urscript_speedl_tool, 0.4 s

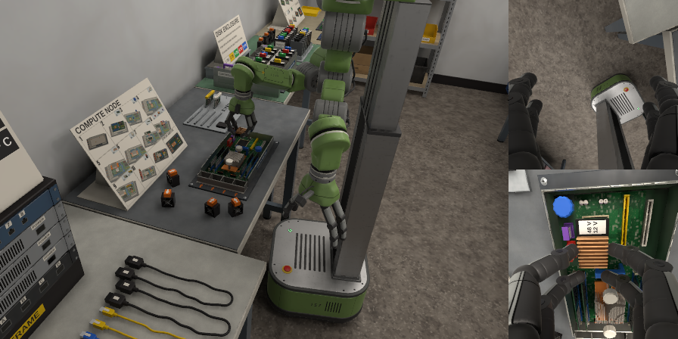R -22 777 1346, -4 100 5, 94 5 -35, 31, tips 18 -24 147, 18 24 148, -18 17 145, -18 -19 146. L 177 684 738, 0 100 0, -73 0 68, 126, tips 18 74 147, 18 -74 147, -18 -74 147, -18 74 147. Base. Camera 863, 2 58 82, 100 -4 0

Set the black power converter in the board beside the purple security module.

speedl(in_tool([-0.010, 0.009, 0.077, 0.00, -0.01, -0.04]), a=5) # right
rq_move(221) # right
set_thumb([0.000, -0.005, 0.000]) # right
set_index([0.000, 0.007, 0.001]) # right
set_middle([0.000, 0.003, 0.001]) # right
set_ring([0.000, -0.007, 0.002]) # right
speedl(in_tool([0.000, 0.000, 0.000, 0.00, 0.00, 0.00]), a=5) # left
rq_move(0) # left
set_thumb([0.000, 0.000, 0.000]) # left
set_index([0.000, 0.000, 0.000]) # left
set_middle([0.000, 0.000, 0.000]) # left
set_ring([0.000, 0.000, 0.000]) # left
set_base([0.000, 0.000, 0.000])
